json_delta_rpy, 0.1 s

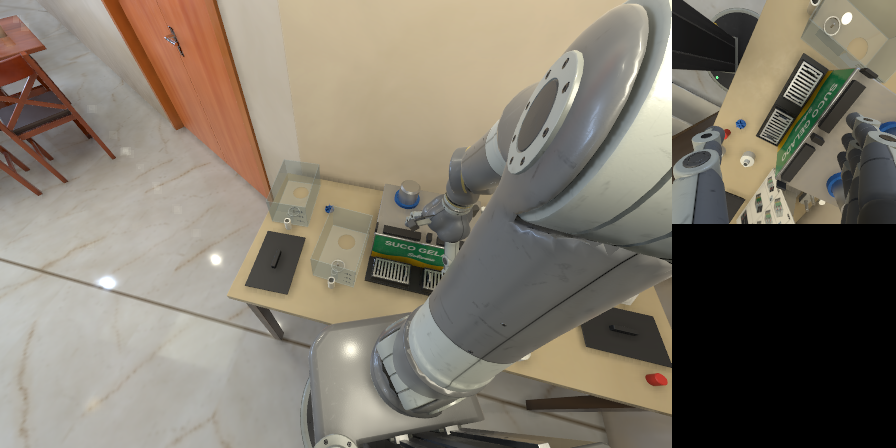R 337 -162 283, 0 -1 -100, 100 8 0, 152, tips 0 -93 176, 30 90 178, 0 91 178, -30 91 178. Base. Camera 11 146 921, 56 -8 -82, -15 -99 0

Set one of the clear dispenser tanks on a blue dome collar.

{"arm": {"position": {"x": 13.5, "y": 20.4, "z": -4.4}, "rotation": {"roll": -0.1, "pitch": 0.3, "yaw": -2.9}}}
